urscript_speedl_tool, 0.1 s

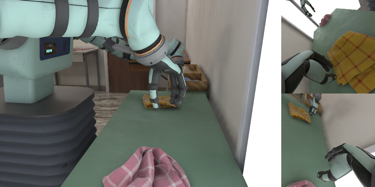R 53 154 439, -1 100 0, 80 1 60, 39, tips 13 14 105, 18 65 105, 4 65 105. L 146 260 859, 0 100 0, -8 0 100, 16, tips 12 -25 105, 18 -54 106, 3 -54 105. Base. Camera 297, 0 29 96, 100 1 0

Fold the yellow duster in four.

speedl(in_tool([0.000, 0.000, 0.000, 0.00, 0.00, 0.00]), a=5) # right
rq_move(133) # right
set_thumb([0.000, 0.000, 0.000]) # right
set_index([0.000, 0.000, 0.000]) # right
set_middle([0.000, 0.000, 0.000]) # right
speedl(in_tool([-0.004, -0.013, 0.020, 0.00, 0.00, 0.00]), a=5) # left
rq_move(187) # left
set_thumb([0.009, -0.032, 0.000]) # left
set_index([0.000, 0.032, -0.002]) # left
set_middle([0.000, 0.032, 0.000]) # left
set_base([0.000, 0.000, 0.00])
